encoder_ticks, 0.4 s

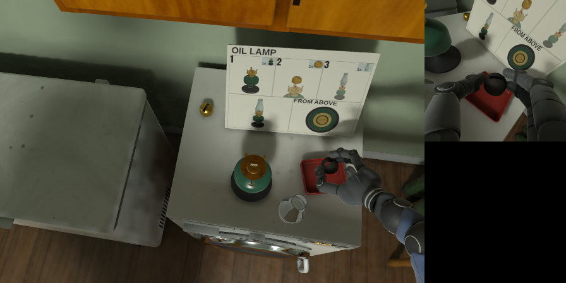R joints 60 66 -71 92 -38 6 143, 895 -414 129, 52 52 -68, 79 -59 17, 36, tips 0 -30 177, 15 24 177, -15 33 179. Torso joints 817. Camera 541 -243 1113, 31 16 -94, 30 -95 -6
2731,2794,1237,3098,1620,2117,3680,36,0,-30,177,15,24,177,-15,33,179,817

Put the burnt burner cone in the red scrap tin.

2743,2755,1213,3026,1559,2165,3591,21,0,-20,173,15,22,176,-15,20,176,817
